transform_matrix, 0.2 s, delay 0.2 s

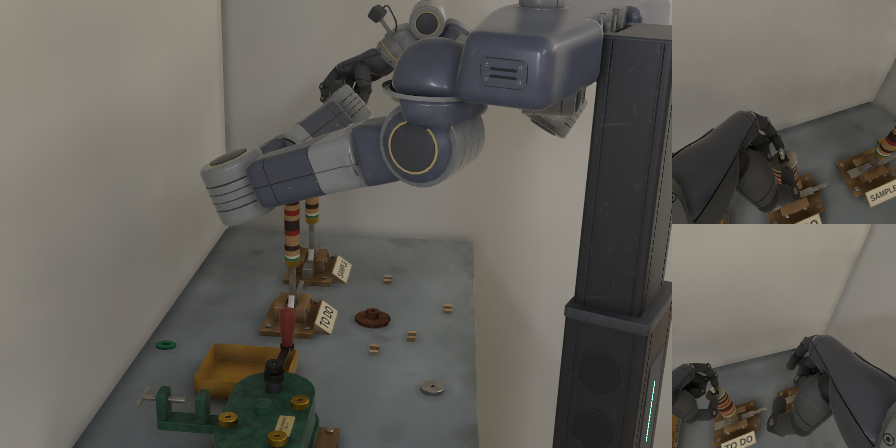R 506 -259 387, 11 49 -86, 97 -23 0, 24, tips 16 20 107, 17 74 107, 7 44 74, -10 40 66, -21 39 59. L 524 -129 267, 20 -46 -87, -92 -40 0, 13, tips 17 -26 106, 18 -65 108, 7 -44 66, -10 -41 59, -22 -41 54. Base. Camera -387 1197 782, 49 -80 -34, -85 -53 1
right matrix: 0.199 0.974 0.111 0.506 0.841 -0.228 0.490 -0.259 0.503 -0.005 -0.864 0.387; gripper: 0.024; thumb: 0.016 0.020 0.107; index: 0.017 0.074 0.107; middle: 0.007 0.044 0.074; ring: -0.010 0.040 0.066; little: -0.021 0.039 0.059
left matrix: 0.350 -0.916 0.198 0.524 -0.794 -0.402 -0.456 -0.129 0.497 0.002 -0.868 0.267; gripper: 0.013; thumb: 0.017 -0.026 0.106; index: 0.018 -0.065 0.108; middle: 0.007 -0.044 0.066; ring: -0.010 -0.041 0.059; little: -0.022 -0.041 0.054
base: 0.000 0.000 0.000

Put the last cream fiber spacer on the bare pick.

right matrix: 0.199 0.974 0.110 0.506 0.841 -0.228 0.491 -0.259 0.503 -0.005 -0.864 0.387; middle: 0.007 0.043 0.073; little: -0.022 0.039 0.059
left matrix: 0.350 -0.916 0.197 0.524 -0.795 -0.401 -0.455 -0.130 0.496 0.003 -0.868 0.267; ring: -0.010 -0.042 0.059; little: -0.021 -0.041 0.053
